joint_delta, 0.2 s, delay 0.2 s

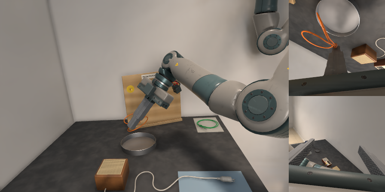R joints 46 -11 -9 134 -109 102 -6, 447 101 629, 8 98 -17, 99 -6 12, 128. L joints 24 18 -23 90 -14 -94 105, 679 383 107, 37 54 -76, -92 13 -36, 0. Torso joints 890. Camera 187 762 392, 71 -65 -28, -69 -71 -10

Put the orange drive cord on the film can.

R498500500500500500499500 L464501491454490573536500 T501
